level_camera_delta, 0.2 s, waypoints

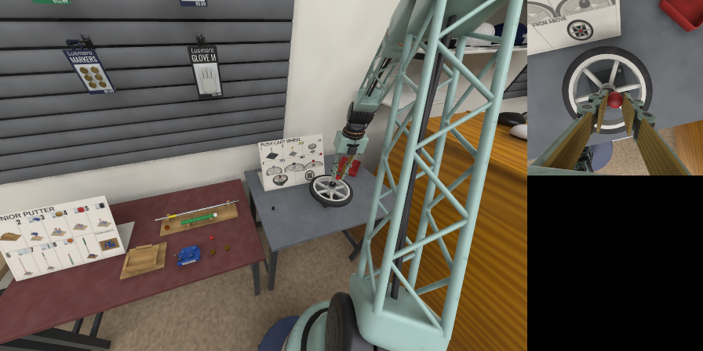R 401 616 714, 2 100 1, 100 -2 -7, 29. Camera 798, 0 66 75, 100 0 0

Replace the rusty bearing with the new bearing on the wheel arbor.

R484512493498500502472
